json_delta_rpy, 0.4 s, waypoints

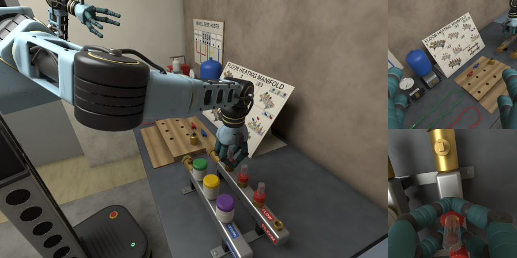R 406 -504 105, 0 0 -100, 89 -47 0, 0, tips 19 -5 130, 19 5 130, -19 5 130, -19 -5 130. L 399 155 449, 54 -72 -44, -84 -49 -24, 112, tips 19 66 131, 19 -66 131, -19 -66 131, -19 66 131. Base. Camera 24 -773 514, 56 63 -54, 73 -68 -4

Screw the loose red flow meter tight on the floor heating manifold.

{"right": {"position": {"x": -0.5, "y": -0.3, "z": 0.4}, "rotation": {"roll": -0.1, "pitch": 0.1, "yaw": -57.3}, "thumb": {"thumb_x": -0.9, "thumb_y": 22.7, "thumb_z": -14.7}, "index": {"index_x": 0.0, "index_y": -32.9, "index_z": -24.9}, "middle": {"middle_x": 0.0, "middle_y": -33.8, "middle_z": -25.9}, "ring": {"ring_x": 0.0, "ring_y": 33.6, "ring_z": -25.9}}, "left": {"position": {"x": -0.3, "y": 0.1, "z": 0.1}, "rotation": {"roll": 0.0, "pitch": -0.1, "yaw": 0.0}}}
